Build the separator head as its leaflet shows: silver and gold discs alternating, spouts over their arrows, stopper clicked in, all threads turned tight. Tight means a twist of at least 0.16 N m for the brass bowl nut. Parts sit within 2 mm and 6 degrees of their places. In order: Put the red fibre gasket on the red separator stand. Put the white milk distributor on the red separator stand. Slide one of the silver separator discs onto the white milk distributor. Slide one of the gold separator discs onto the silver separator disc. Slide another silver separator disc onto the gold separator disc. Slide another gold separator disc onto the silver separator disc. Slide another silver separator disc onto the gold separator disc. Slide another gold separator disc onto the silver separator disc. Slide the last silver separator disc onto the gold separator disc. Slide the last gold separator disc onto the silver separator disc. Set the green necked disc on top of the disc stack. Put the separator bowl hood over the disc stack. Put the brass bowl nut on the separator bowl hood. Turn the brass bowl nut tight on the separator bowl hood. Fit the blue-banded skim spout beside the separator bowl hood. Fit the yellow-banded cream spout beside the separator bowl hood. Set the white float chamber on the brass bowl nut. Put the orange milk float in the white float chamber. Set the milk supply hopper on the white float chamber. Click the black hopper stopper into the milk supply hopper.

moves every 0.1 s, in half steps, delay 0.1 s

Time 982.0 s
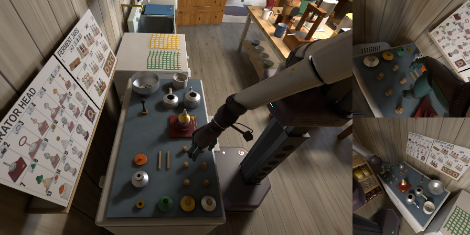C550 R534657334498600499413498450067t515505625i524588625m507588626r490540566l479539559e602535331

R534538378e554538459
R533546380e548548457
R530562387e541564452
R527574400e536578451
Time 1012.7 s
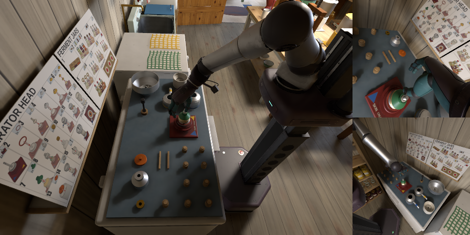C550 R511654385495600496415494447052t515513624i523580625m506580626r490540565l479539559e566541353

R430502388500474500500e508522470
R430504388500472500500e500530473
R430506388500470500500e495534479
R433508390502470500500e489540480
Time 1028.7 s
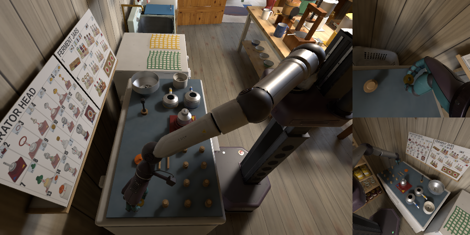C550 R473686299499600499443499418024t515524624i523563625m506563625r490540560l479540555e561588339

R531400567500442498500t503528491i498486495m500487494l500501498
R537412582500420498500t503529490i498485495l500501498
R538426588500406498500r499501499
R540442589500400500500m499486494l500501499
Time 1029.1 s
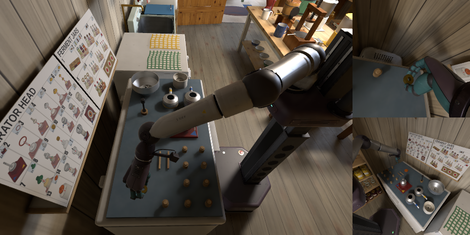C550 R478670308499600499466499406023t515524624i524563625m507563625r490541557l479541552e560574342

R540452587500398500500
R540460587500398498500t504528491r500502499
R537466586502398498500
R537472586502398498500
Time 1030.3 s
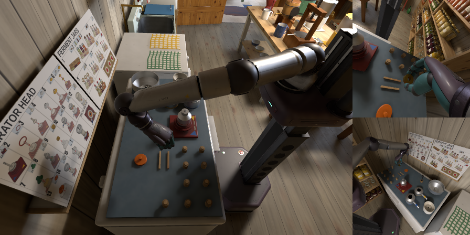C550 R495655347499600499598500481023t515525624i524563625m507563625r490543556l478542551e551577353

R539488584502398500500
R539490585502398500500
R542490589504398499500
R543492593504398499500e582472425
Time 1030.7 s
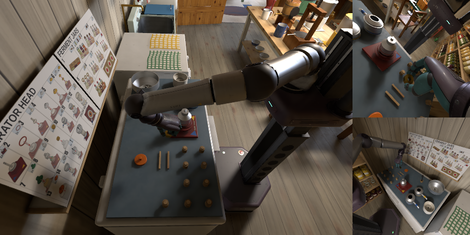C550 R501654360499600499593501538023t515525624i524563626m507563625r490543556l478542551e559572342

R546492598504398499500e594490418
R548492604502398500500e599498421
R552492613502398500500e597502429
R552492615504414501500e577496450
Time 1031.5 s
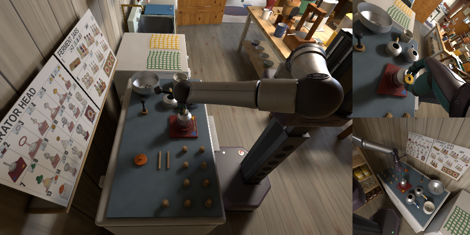C550 R516653393500600499522501598023t517525624i524563626m507563625r490543556l478542551e582566324

R512504526
hold
hold
hold
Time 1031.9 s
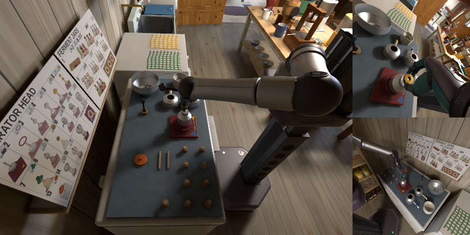C550 R519654399500600500519500598023t517525624i525563626m507563625r490543556l478542551e582565325

Rt502528491i497484494m498487494
hold
hold
R504500501500500502500
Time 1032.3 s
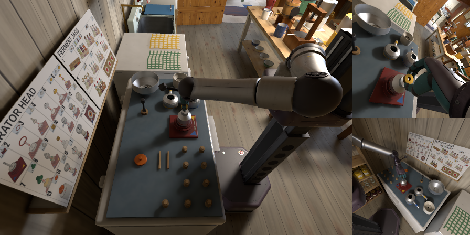C550 R519654399500600500519500598022t517525624i524563626m505562625r490543556l478542551e582565325

R506502501501500504500
R508502500503500505500
R510504500503500505500t502528490m501489495
R508508500
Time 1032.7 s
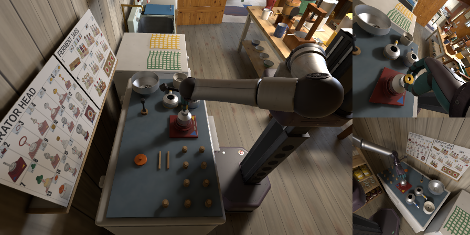C550 R519654399499600501519499598022t516525624i524563626m505562625r490543556l478542551e583566324

R506512501501500504500
R505516503
R502516502
R502512502
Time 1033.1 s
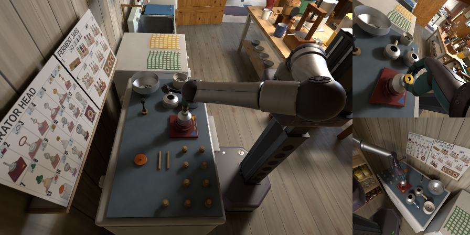C550 R520656398496600502519499598023t516525624i525563625m507562625r490543556l478542551e584567323

hold
hold
hold
hold
R502500502498542500500
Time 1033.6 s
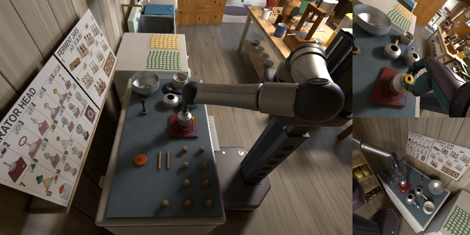C550 R520658398496600502519499598023t516525624i525563625m507562625r490543556l478542551e584568323

R502500502496586501500
R500502502494618501500
R500502502495630503500
R500500502495634503500
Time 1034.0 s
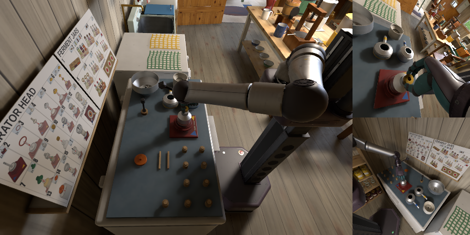C550 R520658398496600502553500585023t514525624i525563625m507563625r490543556l478542551e577572326

R500500502495634503500
R500500502492634502500
R501500504492636502500t507528491m499487495
R501500504493636504500
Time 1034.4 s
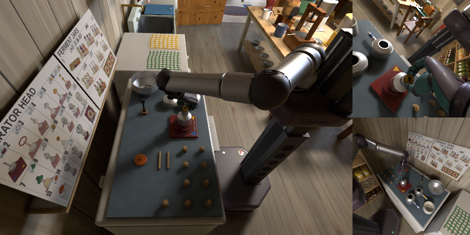C550 R520658398496600503597503525023t513525624i525562625m507563625r490543556l478542551e562573339

R501500504495636503500e450486572
R501500504495636503500
R499500504495636503500t508529490
R499500506495636503500
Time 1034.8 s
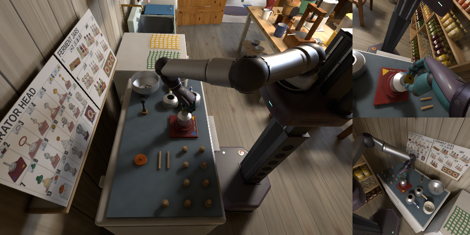C550 R520658398497600503587504451023t513525624i524562625m506563625r490543556l478542551e553571351

R501500506495636505500
R501500506495636505500e502460518
R501500506495636505500
R504498507495636503500
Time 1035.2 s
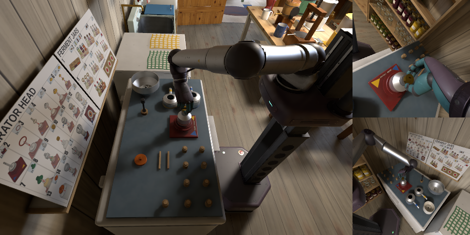C550 R519658398497600502528503404023t514525624i525563625m506563625r490543556l478542551e551564357

R504498507495636503500e527456482
R505500505497636503500t507528491i496483494e538456467
R505500505497636503500
R505500505497636503500e560454446
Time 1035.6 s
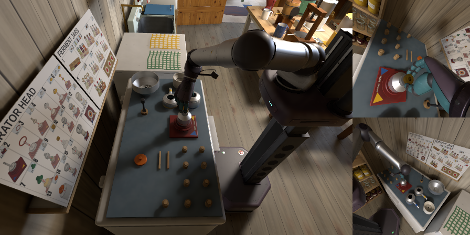C550 R519658398496600502454500411023t515525624i524563625m506563625r490543556l478542551e555557356

R507500505497638503500
R507500505497638503500e584460428
R507500503495636503500
R507500503495636503500t503528491m500489496e591462439
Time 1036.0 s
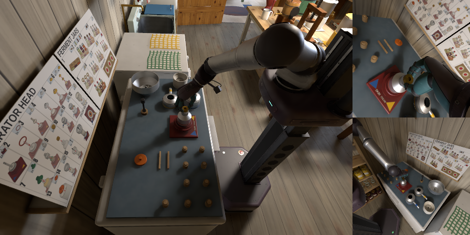C550 R519658398497600502405497469023t518525624i523564625m506562625r490543556l478542551e565549347

R506500501495630503500
R508498498498594502500
hold
R506500499500522500500
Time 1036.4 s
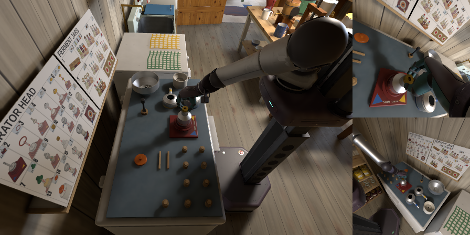C550 R519658398496600502408496538023t517525624i523564625m506562626r490543556l478542551e578543339

Rt503527491
R506500499500502500500
hold
Rt501514496i499491497m500493497
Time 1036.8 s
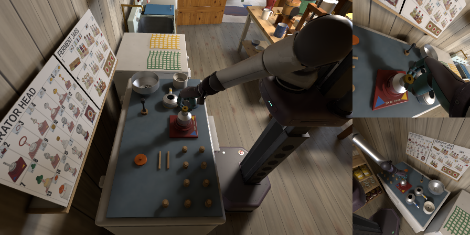C550 R519658398496600502412496547023t516525624i523564626m506563626r490543556l478542551e579542339

Rt501500500i500499500m500499500
R504500499t500498500i500502500m500502500
Rt500496500i499503500m500503500
Rt500493500i499507499m500509499r500499502l500499501
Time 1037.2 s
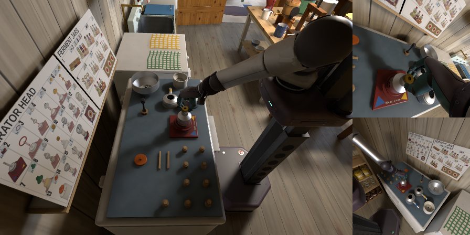C550 R519658398496600502412496547026t516524624i524566626m506565627r490543556l478542551e580542338

Rt499496500i500507499m500509499r500497503l500499503
Rt499499500i501505499r500499505l500499503
Rt499502500i501501500m500501499r500499503l501498506
R501498504500476500500r500500502l501500503
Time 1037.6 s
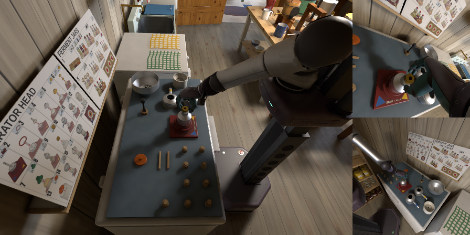C550 R519658398496600502412496547039t515519624i523573625m506574625r490541559l478540554e580542338

R501498504502434500500m500498500r500500502l500500503e465526508
R501500504503394497500i500499500r500500502l500500502
R503500503503372497500r500500502l500500502e417550541
R505500503503362497500r500500502
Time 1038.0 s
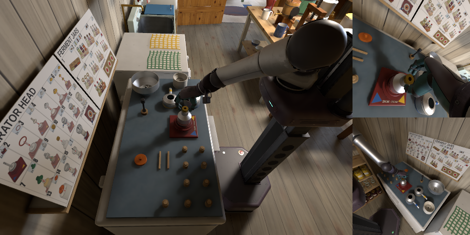C550 R519658398496600502402496519037t515521624i524573625m506573625r490541562l478540558e575545340

R507498503503360497500r500500502l501500501
R507498503503358497500r500500502e419548569
R507498503502358498500
R507498503501358496500r500499501e440556552
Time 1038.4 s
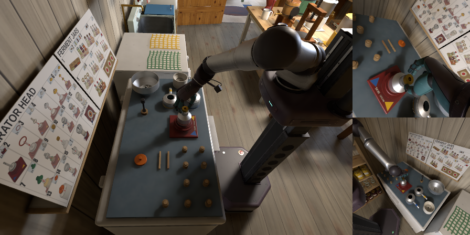C550 R519658398496600503417499444036t515521624i524572625m506572625r490541565l479540559e561553349

R505498505503358495500
R505498505503358495500
R505498505503358495500e472556514
R503498503503360497500
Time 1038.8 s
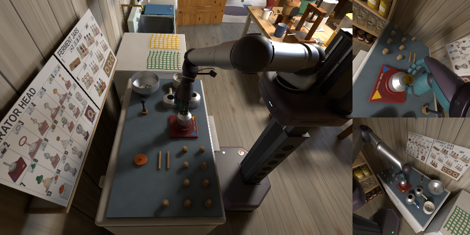C550 R519658398496600503484502401036t515521624i524572625m506572625r490540566l479539559e553561356

R503500503503360495500e491532498
R502500502503360497500e502516489
R501498504505360497500
R500498502505360497500
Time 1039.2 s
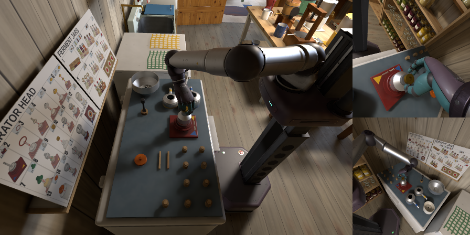C550 R519658398496600502560504420036t515521624i524572625m506572625r490540566l479539559e551567356

R500498502505360497500
R500498500505358497500
R500498500505358497500e564526410
R502498500507358496500
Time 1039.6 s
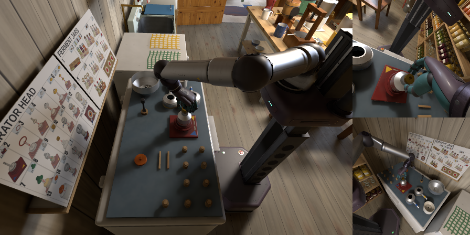C550 R519658398496600501599505488036t515521624i524572625m506572625r490540566l479539559e556570348

R502498502507360496500
R502498502507360496500
R501498504506360499500
R502498502506358499500
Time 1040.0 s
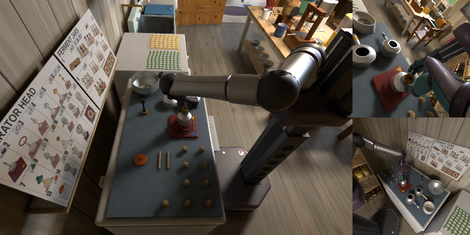C550 R519658398496600501578502563036t515521624i524572625m506572625r490540566l479539559e569571333

R502498502506358499500
R502498502508358498500e584446465
R502498502508358500500
R505498503506360501500
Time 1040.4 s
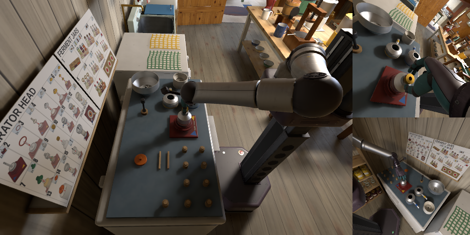C550 R519658398497600500508500600036t515521624i524572625m506572625r490540566l479539559e584564324

R507498505506364501500
R504494501506384501500
R502492498503424503500
hold
